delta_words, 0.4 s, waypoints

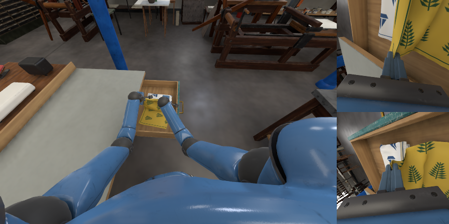R -12 718 606, 9 75 66, -10 67 -74, 3. L -207 707 625, 4 78 62, -9 62 -78, 3. Base. Head -11 55. Camera 1542, 0 82 57, 100 0 0

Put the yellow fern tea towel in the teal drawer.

R right 3 down 22 away 16 tipaway 2 ccw 3 close 3 L right 3 down 15 away 10 tipaway 3 ccw 1 tipright 1 close 3 B500500500
